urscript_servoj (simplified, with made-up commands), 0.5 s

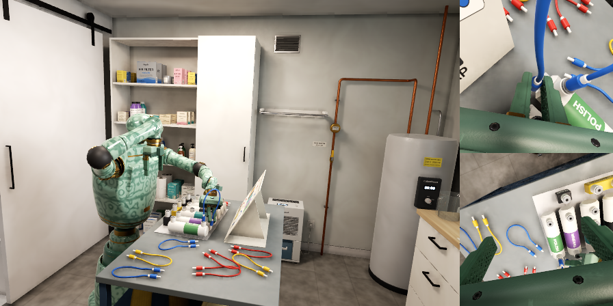R joints 131 54 -79 122 -108 141 -159, 344 -227 306, 0 0 -100, 0 100 0, 110. L joints 86 2 -82 65 87 -48 -155, 620 -159 79, 35 -67 -66, -80 -58 17, 14. Torso joints 273. Base. Camera 1085 -1408 642, -29 94 -17, 95 30 4
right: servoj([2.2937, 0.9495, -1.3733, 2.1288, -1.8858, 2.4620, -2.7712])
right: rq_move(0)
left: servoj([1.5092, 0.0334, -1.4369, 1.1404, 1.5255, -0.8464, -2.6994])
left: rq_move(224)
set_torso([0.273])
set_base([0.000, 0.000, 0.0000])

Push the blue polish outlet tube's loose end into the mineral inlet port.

left: servoj([1.6996, 0.0964, -1.5178, 1.3854, 1.4152, -1.1234, -2.0862])
left: rq_move(254)
